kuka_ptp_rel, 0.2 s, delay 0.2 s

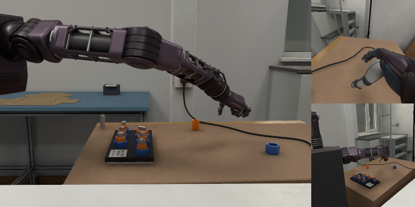R joints 39 88 -59 70 64 -25 91, 467 -641 110, 58 17 -80, 28 -96 0, 67, tips 13 -1 104, 20 79 105, 5 79 105, -8 34 55, -18 33 50. Torso joints 706. Base. Camera -503 -774 321, 90 39 -19, 40 -92 1

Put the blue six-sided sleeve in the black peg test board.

PTP_REL {A1 -0.51, A2 -1.71, A3 0.79, A4 -5.64, A5 -4.29, A6 -0.43, A7 7.77}
GRIP(67.7)
